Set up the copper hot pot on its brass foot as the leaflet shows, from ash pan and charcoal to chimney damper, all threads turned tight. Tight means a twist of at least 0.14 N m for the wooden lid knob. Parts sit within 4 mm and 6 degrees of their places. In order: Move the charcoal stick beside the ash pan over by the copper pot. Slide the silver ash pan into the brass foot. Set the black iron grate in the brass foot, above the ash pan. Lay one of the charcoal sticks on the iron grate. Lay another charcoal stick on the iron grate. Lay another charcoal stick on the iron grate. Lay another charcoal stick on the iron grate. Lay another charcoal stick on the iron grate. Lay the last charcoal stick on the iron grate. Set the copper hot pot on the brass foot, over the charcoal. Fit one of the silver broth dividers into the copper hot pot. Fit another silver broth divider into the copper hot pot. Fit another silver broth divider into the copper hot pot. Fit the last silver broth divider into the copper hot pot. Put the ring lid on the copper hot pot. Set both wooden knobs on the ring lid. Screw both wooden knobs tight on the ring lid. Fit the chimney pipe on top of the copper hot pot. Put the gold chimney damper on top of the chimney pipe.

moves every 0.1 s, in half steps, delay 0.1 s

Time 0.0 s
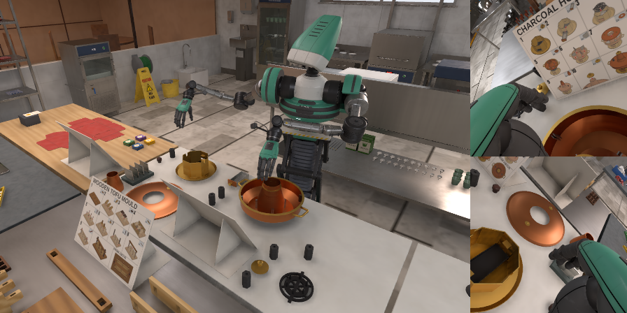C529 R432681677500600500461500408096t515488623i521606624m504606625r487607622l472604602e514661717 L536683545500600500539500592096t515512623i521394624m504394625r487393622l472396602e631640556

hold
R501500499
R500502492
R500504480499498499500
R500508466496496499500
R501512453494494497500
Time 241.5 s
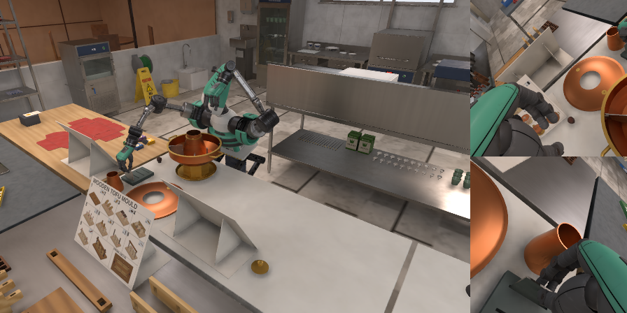C529 R353729620502600503438503421000t515541623i524553625m507553624r490540563l479539556e379668722 L476637617500600500574500567024t515473625i524434625m506434625r490460566l478461560e545655621

R501470501r500500497l500500498
R501444501r500500497l500500498
R503416503
R504402504r500501497l500501498
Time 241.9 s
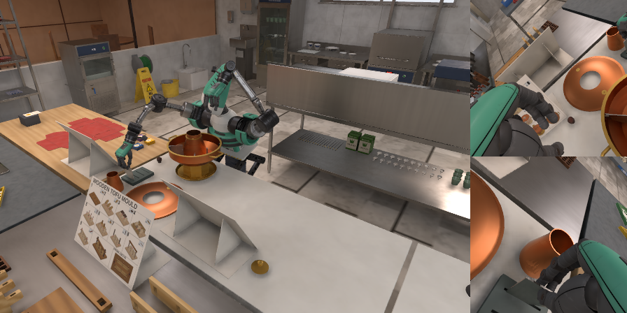C529 R353719620502600502438503421000t515540623i524552625m507553624r490540559l479540553e380665723 L476637617500600500574500567024t515473625i524434625m506434625r490460566l478461560e545655621

R507392507
R511394511e518464504
R516394518e521458507
R521398527r499501499l500501499
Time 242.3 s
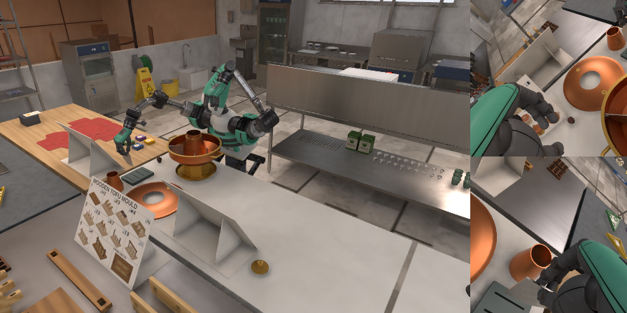C529 R355700622501600502438503421000t515540623i524552625m507553624r491541557l479541552e382660724 L476637616500600500574500567024t515473625i524434625m506434625r490460566l478461560e545655621

R531404536503500500500
R537414548
R546430559r500502499
R550448566
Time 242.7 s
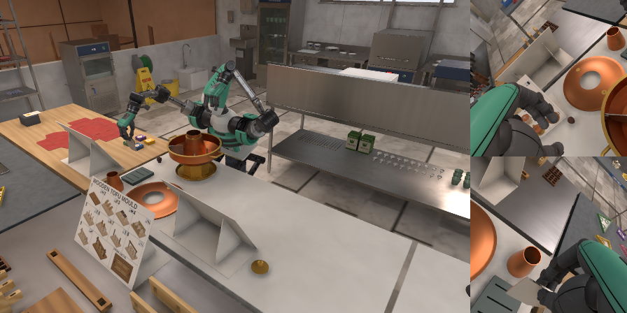C529 R361681630501600503438503421000t515540623i524552625m507553624r490542556l478542551e385653729 L476637616500600500574500567024t515473625i524434625m506434625r490460566l478461560e545655621

R547468560e485504552
R537484548e482516538
R519498527e486516520
hold
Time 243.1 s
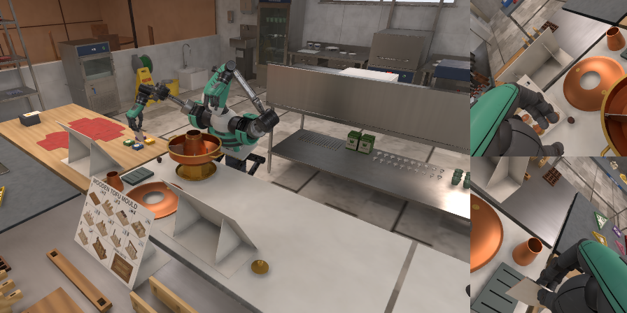C529 R370675641501600503438503421000t515540623i524552625m507553624r490543556l478542551e383653740 L476637617500600500574500567024t515473625i524434625m506434625r490460566l478461560e545655621

R500500500
hold
hold
R501498501
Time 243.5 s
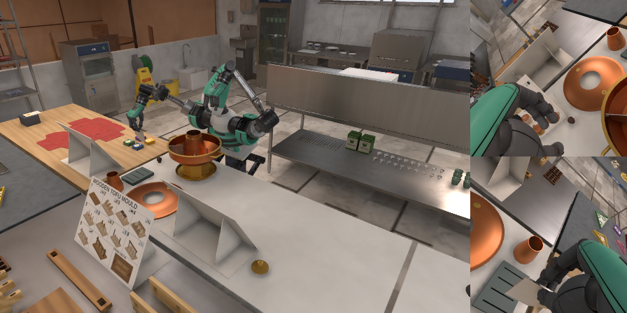C529 R370676642502600503438504421000t515540623i524552625m507553624r490543556l478542551e382653740 L476637617500600500574500567024t515473625i524434625m506434625r490460566l478461560e545655621

hold
R503498500
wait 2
R501498501
hold
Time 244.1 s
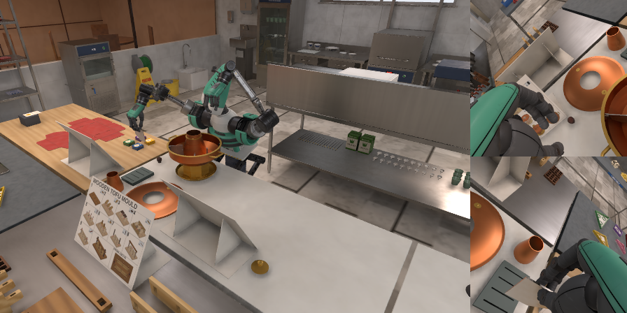C529 R370675642502600504438504421000t515540623i524552625m507553624r490543556l478542551e383653740 L476637617500600500574500567024t515473625i524434625m506434625r490460566l478461560e545655621

R501492501e494506497 L501494501
R503476503499500501500e484516490 L504478504e503482506
R503456506e480516483 L506460508499500501500e503464508
R503444506497500500500e486508478 L506446508e500454508
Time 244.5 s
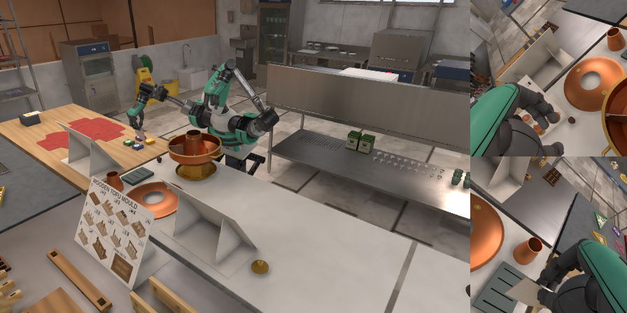C529 R371672642501600503439503421000t515540623i524552625m507553624r490543556l478542551e381655739 L477634617500600500574500567024t515473625i524434625m506434625r490460566l478461560e545654621

R504440504e494498475 L503442506e494450509
R501450501e500492475 L500450500e493456507
R499462499e503488480 L497460497e497462506
R497468497e505488483 L499466496e500464503
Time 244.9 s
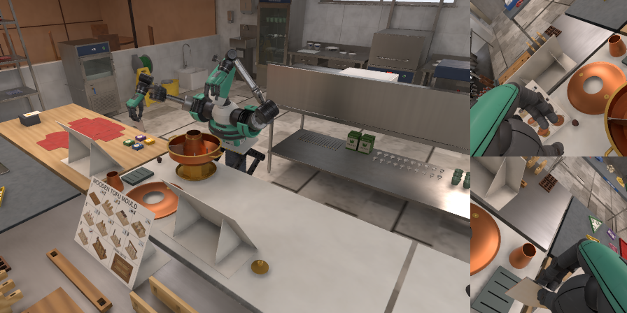C529 R371660643501600502439502421000t515540623i524552625m507553624r490543556l478542551e380655735 L477623618499600499574501567024t515473625i524434625m506434625r490460566l478461560e545644623

R500466497e505488480 L499466499e501464504
R499468499e507494476 L499468499e500466503
R499482499503502500500e507504476 L497480497501500499500e504472501
R497498497e504516482 L496494496
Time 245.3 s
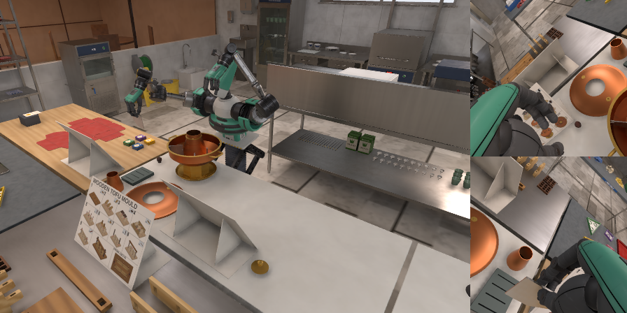C529 R371654642501600502438503421000t515540623i524552625m507553624r490543556l478542551e381653730 L477616617499600500574501567024t515473625i524434625m506434625r490460566l478461560e545635624

R499504496501500499500e503514486 L497502494
hold
hold
hold
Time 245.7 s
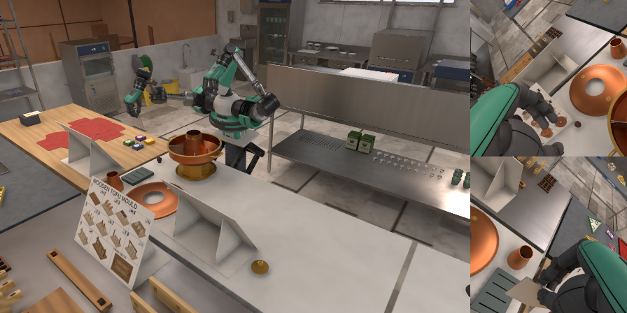C529 R370655641502600503438504421000t515540623i524552625m507553624r490543556l478542551e381655728 L476616616500600500574500567024t515473625i524434625m506434625r490460566l478461560e546634624

B500501499
B499504497
B497509492
B495515487
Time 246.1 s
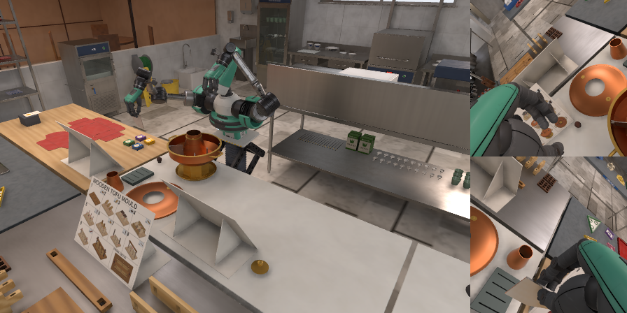C529 R370655642502600503438504422000t515540623i524552625m507553624r490543556l478542551e382655728 L476616616500600500575500566024t515473625i524434625m506434625r490460566l478461560e546634623

R506496500 B493521482
B492526478
B490531473
B489536469
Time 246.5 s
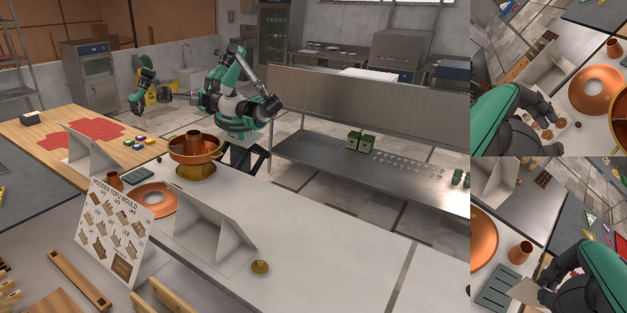C529 R375654646502600503434504425000t515540623i524552625m507553624r490543556l478542551e390655731 L479616614500600500578500562024t515473625i524434625m506434625r490460566l478461560e548634618

B488541465
B487545461
Rt503517493m498491496 B485548458
B485551456
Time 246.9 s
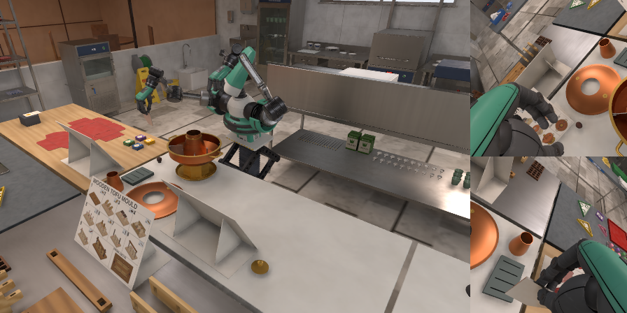C529 R383655652502600503426504433000t515540623i524552625m507553624r490543556l478542551e406655735 L483616610500600500584500554024t515473625i524434625m506434625r490460566l478461560e553634608

B485554454
Rm499492496 B484556452
B483557451
B483558450
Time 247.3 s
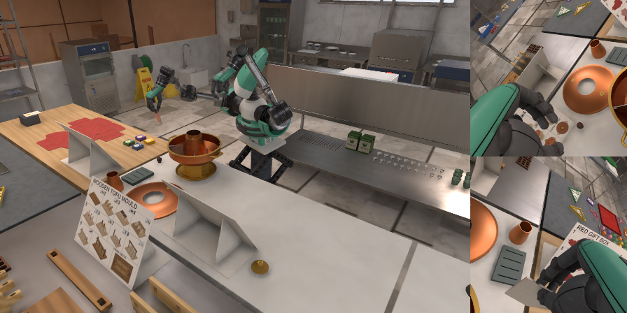C529 R395655659503600502418504443000t515540623i524552625m505553625r490543556l478542551e428655738 L489616604500600500591500542024t515473625i524434625m506434625r490460566l478461560e557634593

B483559450
Rm500493496 B483558451
B484556452
B485555453
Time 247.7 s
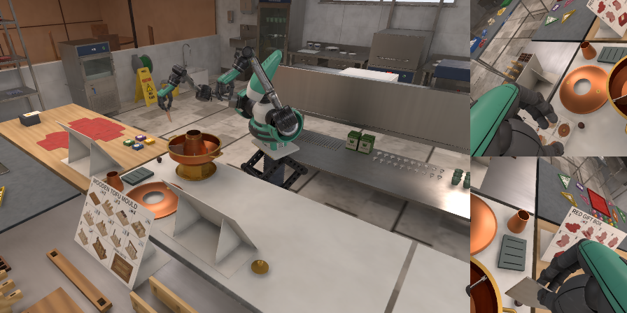C529 R409654665503600502411503455000t515540623i524552625m505553625r490543556l478542551e452655738 L494616597500600500596500529024t515473625i524434625m506434625r490460566l478461560e559634576

B485553455
B485550457
B486546460
B487542464
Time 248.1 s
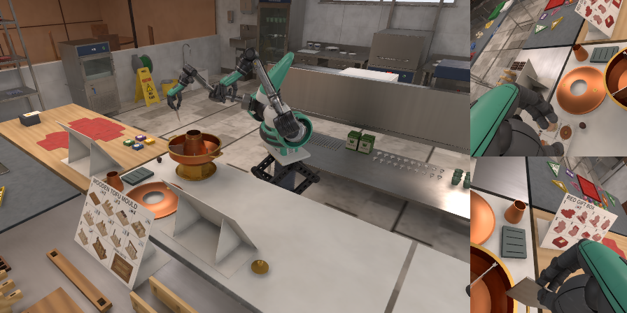C529 R423654668503600502405504468000t515540623i524552625m505553625r490543556l478542551e479655735 L497616589500600500599500515024t515473625i524434625m506434625r490460566l478461560e559634557

B489538468
L497500503 B490533471
Rt502517493 B491528475
B492523480
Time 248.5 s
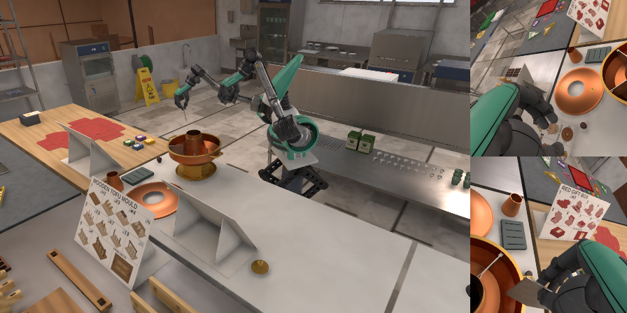C529 R430654669503600501403504476000t515540623i524552625m505553625r490543556l478542551e490655732 L499616584500600500600500507024t515473625i524434625m506434625r490460566l478461560e558634549

B495518485
B496512490
hold
hold
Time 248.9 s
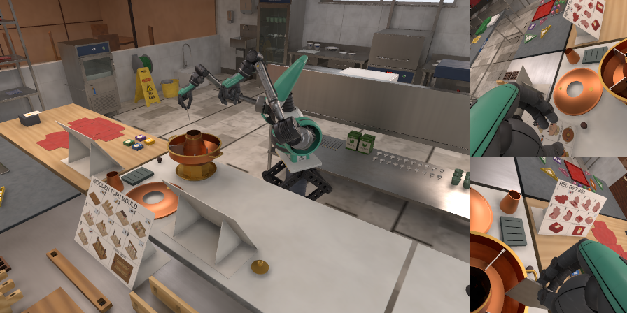C529 R435654669503600501402504480000t515540623i524552625m505553625r490543556l478542551e498655729 L499616582500600500600500503024t515473625i524434625m506434625r490460566l478461560e557634544

hold
hold
hold
hold
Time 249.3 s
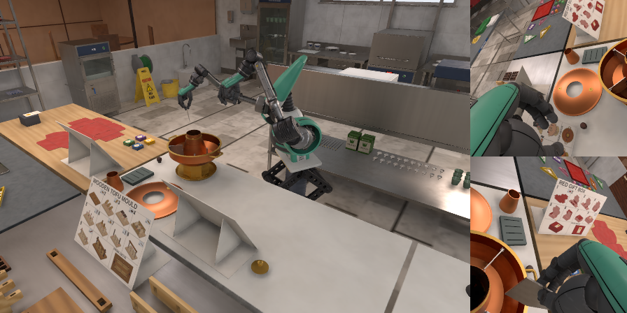C529 R434655670503600501402504480000t515540623i524552625m505553625r490543556l478542551e498655729 L499616583500600500600500503024t515473625i524434625m506434625r490460566l478461560e557634544

hold
hold
R521502501500510500500
R545506500500522500500
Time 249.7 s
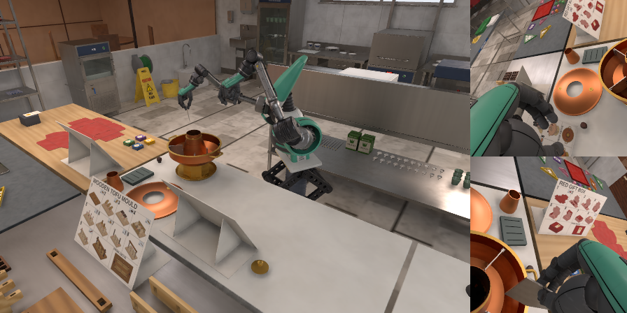C529 R435654670503600501402504480000t515540623i524552625m505553625r490543556l478542551e498655729 L499616583500600500600500503024t515473625i524434625m506434625r490460566l478461560e557634544

R566508498499530501500e509502525
R576508496499536501500e513486527
R581510495500538500500e516472524
R579512496501540499500e519464518
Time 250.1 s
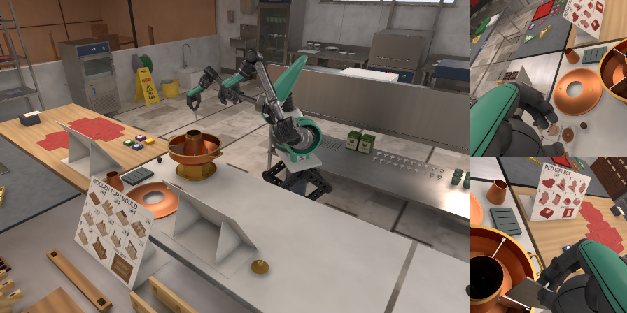C529 R448657669502600500400502502000t515540623i524552625m505553625r490543556l478542551e500655734 L499616583500600500600500503024t515473625i524434625m506434625r490460566l478461560e557634544

R575510495501540499500t501517494i497489495e519458513
R569512492500540500500e517454503
R562514491501538499500e520446497
R556510491501538499500e525436494
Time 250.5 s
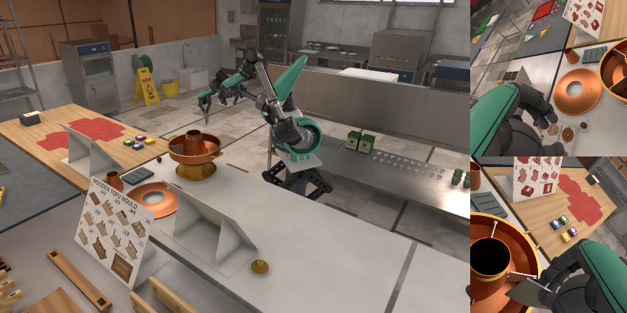C529 R463660668501600499405501530000t514540624i523552625m505553625r490543556l478542551e503647737 L499616583500600500600500503024t515473625i524434625m506434625r490460566l478461560e557634544

R551510491500540500500e530430487
R545512488500540500500e528436480
R538510487500538500500e524442473
R531510486501538499500e521448467
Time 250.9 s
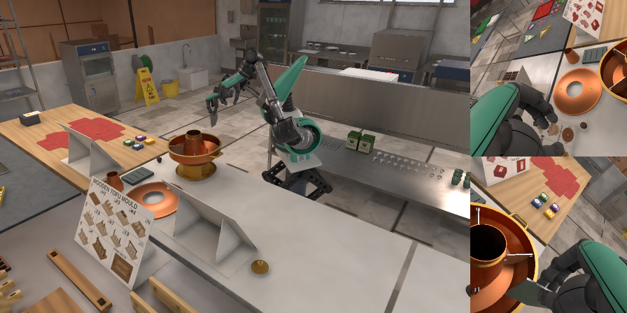C529 R474663665500600499418501558000t514540624i523552625m505553625r490543556l478542551e510631733 L499616583500600500600500503024t515473625i524434625m506434625r490460566l478461560e557634544

R524510484501540499500e518454462
R517512483500540500500e517460457
R508512480500538500500e518460453
R503512480500538500500e519460449
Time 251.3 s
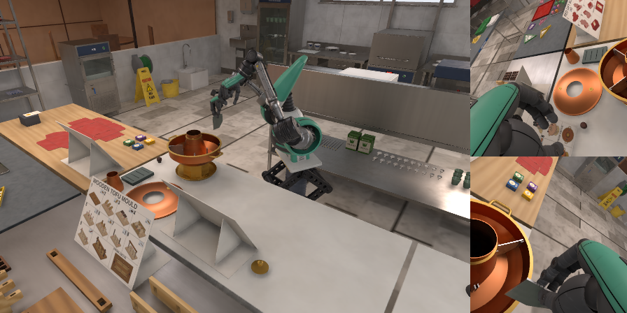C529 R477665663500600499435501576000t514540624i523552625m505553625r490543556l478542551e513625727 L499616583500600500600500503024t515473625i524434625m506434625r490460566l478461560e557634544

R494512480500538500500e516468443
R488512477500538500500e512476439
R483514475500538500500e508484435
R477516475501538501500e504490433
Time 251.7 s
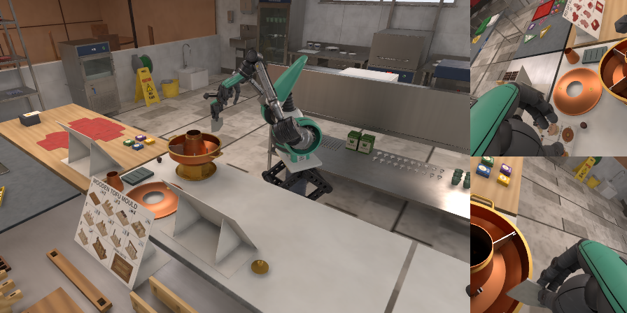C529 R476668658500600499458501591000t514540624i523552625m505553625r490543556l478542551e516618716 L499616583500600500600500503024t515473625i524434625m506434625r490460566l478461560e557634544

R477528475501538501500e492506439
R480538478500536500500e483518446
R487548485500526500500
R491550492500514500500
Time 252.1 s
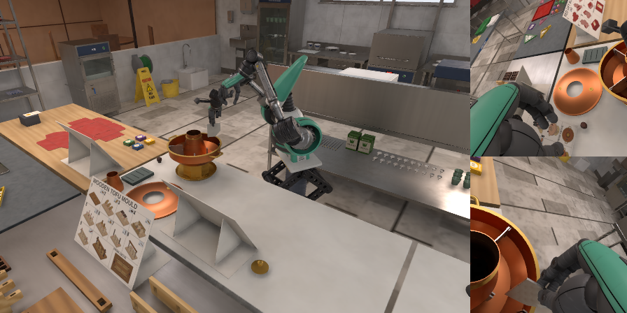C529 R471674653500600500484500599000t514540624i523552625m505553625r490543556l478542551e515618703 L499616582500600500600500503024t515473625i524434625m506434625r490460566l478461560e557634544

R497532497
R500512500499502501500
hold
hold
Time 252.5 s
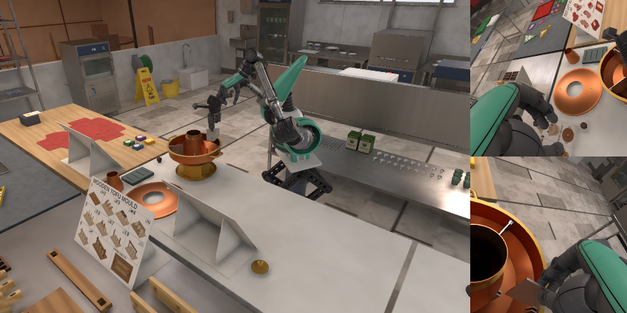C529 R470680652499600500488500599000t514540624i523552625m505553625r490543556l478542551e513621701 L499616583500600500600500503024t515473625i524434625m506434625r490460566l478461560e557634544

R497504500508508500500
R494512500514516500500
R494526500511514500500
R497538500504506499500
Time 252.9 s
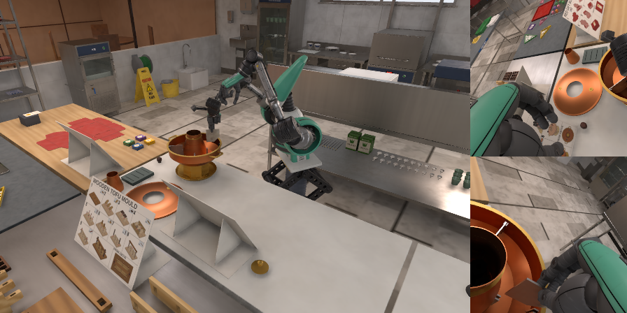C529 R470682653499600506495494600000t514540624i523552625m505553625r490543556l478542551e512623697 L499616583500600500600500503024t515473625i524434625m506434625r490460566l478461560e557634544

R500540500
R501532501
R501516501
hold
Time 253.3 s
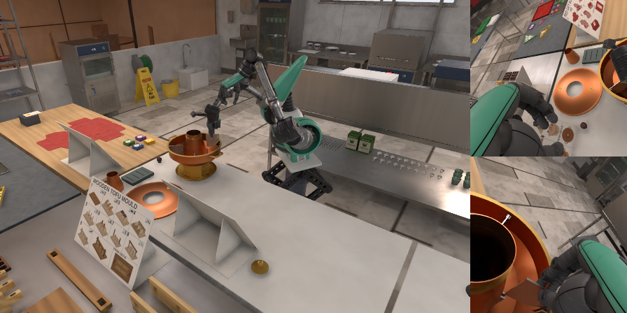C529 R470690653500600507496493600000t514540624i523552625m505553625r490543556l478542551e510626696 L499616583500600500600500503024t515473625i524434625m506434625r490460566l478461560e557634544

hold
R500502500
R499504499
R500506500501500501500
R501506499
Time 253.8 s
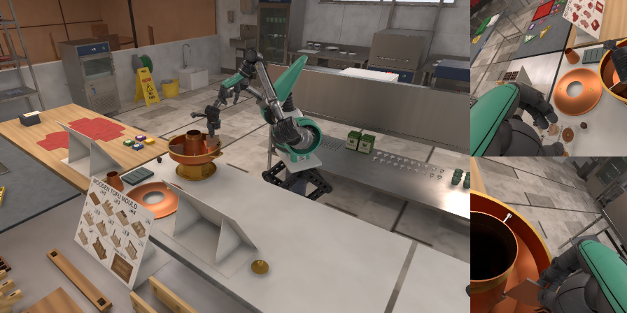C529 R469690653500600507496493600000t514540624i523552625m505553625r490543556l478542551e509626696 L499616583500600500600500503024t515473625i524434625m506434625r490460566l478461560e557634544

R501506499
R500506500
R501506501
R501506501
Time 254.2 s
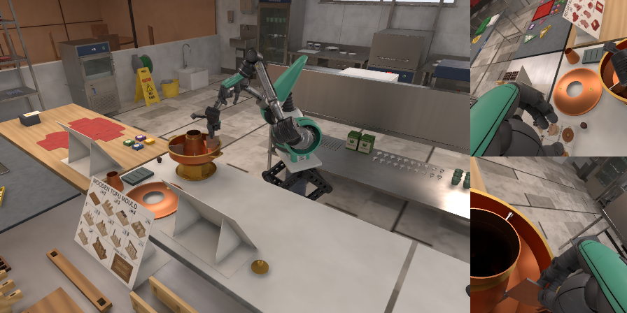C529 R469692653499600508496492600000t514540624i523552625m505553625r490543556l478542551e509627695 L499616582500600500600500503024t515473625i524434625m506434625r490460566l478461560e557634544

R503506500
Rt502517493m501494497
hold
hold
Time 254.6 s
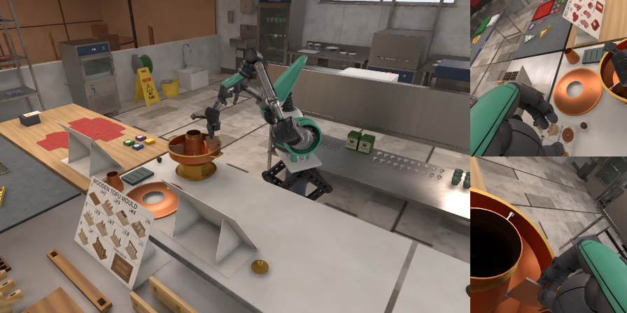C529 R469692653499600508496492600000t514540624i523552625m505553625r490543556l478542551e509627695 L499616583500600500600500503024t515473625i524434625m506434625r490460566l478461560e557634544

R503496500m499492497
R503490500e507492499
R504488501500498503500
R504488501499496507500
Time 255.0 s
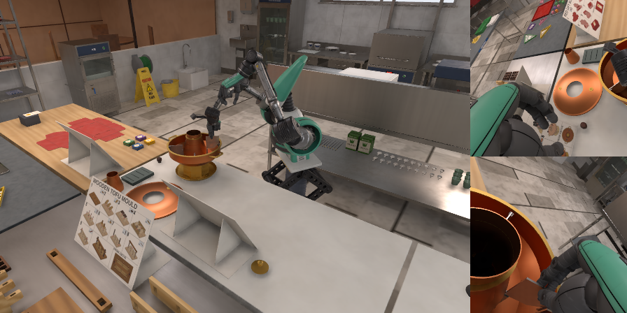C529 R469692652500600508496492600000t515540624i523552625m506553625r490543556l478542551e509627695 L499616583500600500600500503024t515473625i524434625m506434625r490460566l478461560e557634544

R503492503499498507500
hold
hold
hold
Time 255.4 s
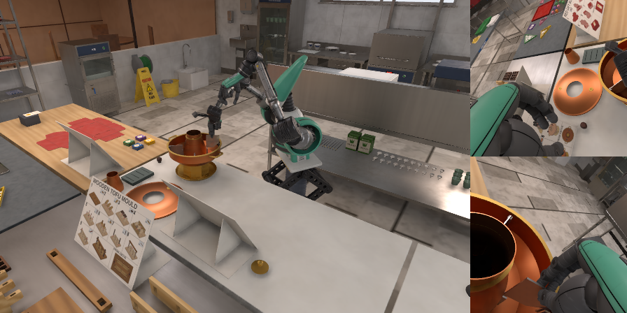C529 R470690653496600507495493600000t514540624i523552625m506553625r490543556l478542551e510625696 L499616583500600500600500503024t515473625i524434625m506434625r490460566l478461560e557634544

hold
R499500499503500494500
R499500499504502490500
R499504501506502491500
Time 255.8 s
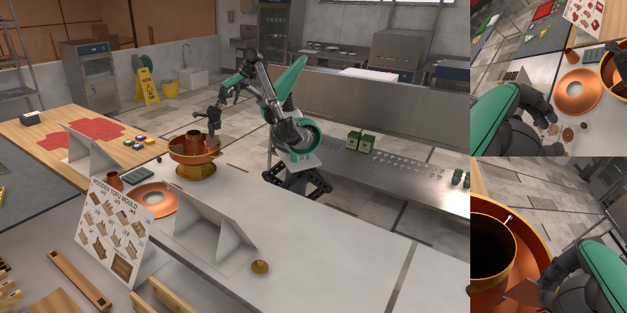C529 R470690653497600508495492600000t514540624i523552625m506553625r490543556l478542551e510625696 L499616583500600500600500503024t515473625i524434625m506434625r490460566l478461560e557634544

R499504501503502497500
R500504500
R501502496
R501502499
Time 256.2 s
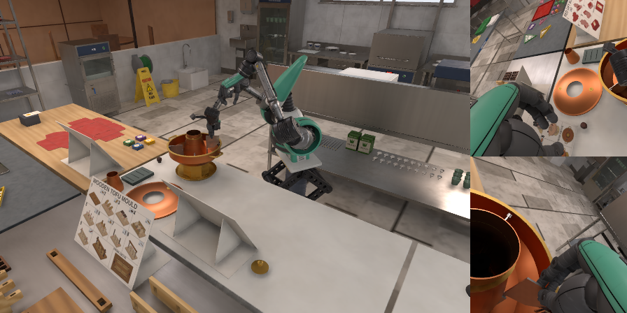C529 R469691653501600510496490599000t514540624i523552625m506553625r490543556l478542551e509627694 L499616582500600500600500503024t515473625i524434625m506434625r490460566l478461560e557634544

R500502503
R500502503
R500500500
R501502499
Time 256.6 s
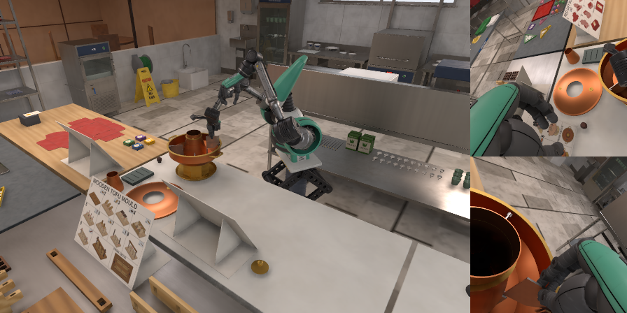C529 R470692653501600510496490599000t514540624i523552625m506553625r490543556l478542551e509627694 L499616583500600500600500503024t515473625i524434625m506434625r490460566l478461560e557634544

R501506499
hold
hold
hold
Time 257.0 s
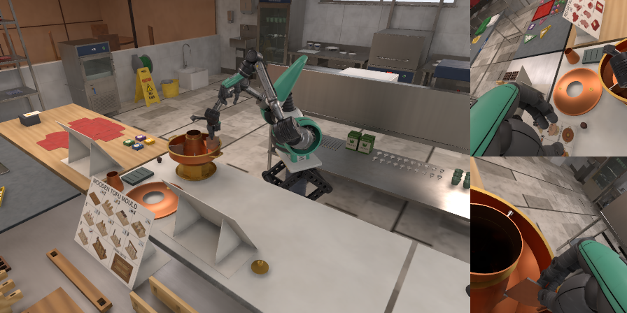C529 R470693653501600510496490599000t514540624i523552625m506553625r490543556l478542551e509627694 L499616583500600500600500503024t515473625i524434625m506434625r490460566l478461560e557634544

R501512501
R501526501
R500538503
R500540500
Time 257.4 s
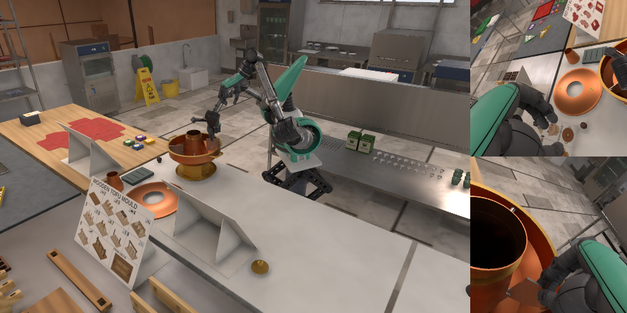C529 R470697653501600510496490599000t514540624i523552625m506553625r490543556l478542551e508628694 L499616583500600500600500503024t515473625i524434625m506434625r490460566l478461560e557634544

R500534500
R500522500e497506494
R500512500e501500496
R501506499i498490495m500491495
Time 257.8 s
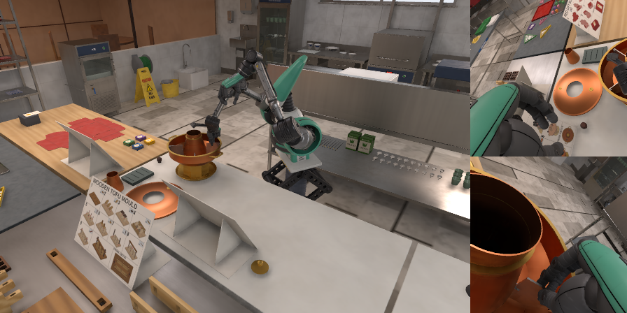C529 R469703653501600510496490599000t514540624i523552625m506553625r490543556l478542551e506631693 L499616583500600500600500503024t515473625i524434625m506434625r490460566l478461560e557634544

R503502500
hold
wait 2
R500500500t501509497i499495498m499495497
R500498500t499500500i499500500m500499500
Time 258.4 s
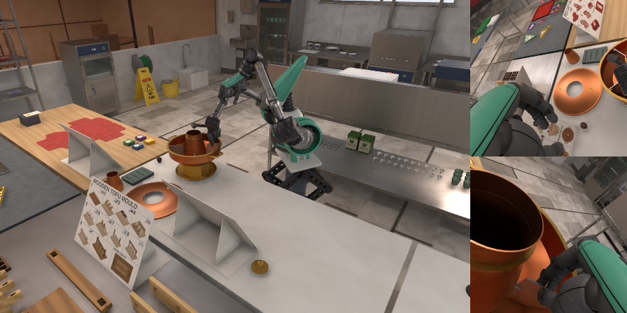C529 R470704653501600510496490599000t515540624i524552625m507553625r490543556l478542551e507631693 L499616583500600500600500503024t515473625i524434625m506434625r490460566l478461560e557634544

Rt500499500i500501500m500501500
R500492500t500499500i500502500m500502500
R500474500t500498500i500502500m500502500
R500448500t500498500i500503500m500503500
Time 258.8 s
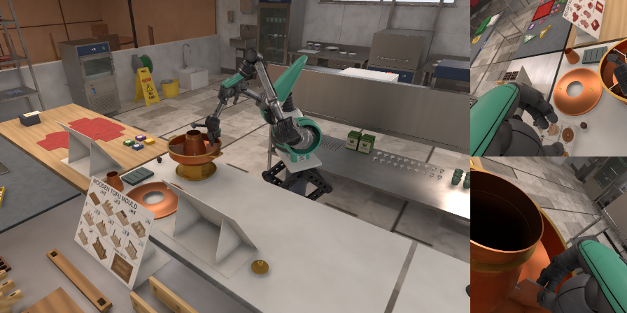C529 R470703653501600510496490599001t514538624i524553625m507554625r490543556l478542551e507631693 L499616583500600500600500503024t515473625i524434625m506434625r490460566l478461560e557634544

R500420500t500492500i500509500m500509500r500498504l500499503
R501402501t500486500i500514500m500514500
R501396501t501482500i500518500m500518500r500498507l501498506e537456494
R500400500t501481500i500519500m500518500r500500504l500499504e554446480
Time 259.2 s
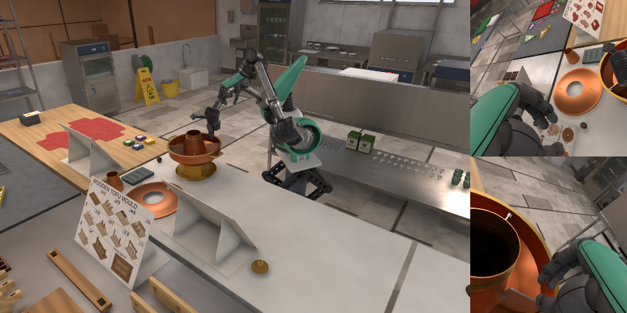C529 R470688653501600510496491599016t514531624i524561625m507563625r490542559l478541553e510626694 L499616583500600500600500503024t515473625i524434625m506434625r490460566l478461560e557634544

R500416500t500481500i500519500m500518500r500500504l500500503e555452473
R501438499t500481500i500519500m500518500r500500502l500500502e544466476
R500466500t500485500i500515500m500515500r500500502e525484486
Rr500500502
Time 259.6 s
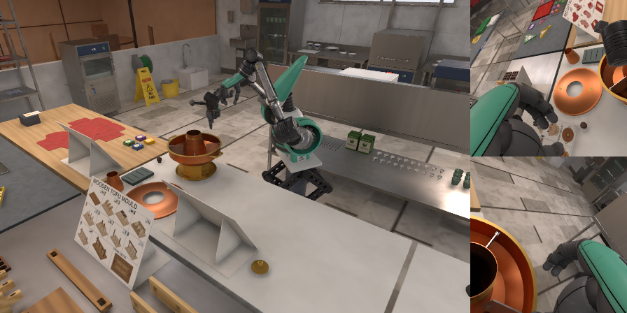C529 R470671653501600509496491599063t515508625i524585625m507585625r490541564l478540557e519617690 L500616582500600500600500503024t515473625i524434625m506434625r490460566l478461560e557634544

Rl500500501
Rr500499501
Rr500499501
Rl501500501
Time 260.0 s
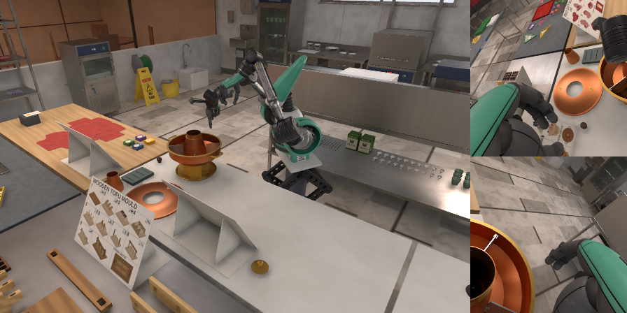C529 R469670653501600510496491599081t515499624i524594625m507594625r490541565l478540559e521616689 L499616583500600500600500503024t515473625i524434625m506434625r490460566l478461560e557634544

hold
R501502499
hold
hold
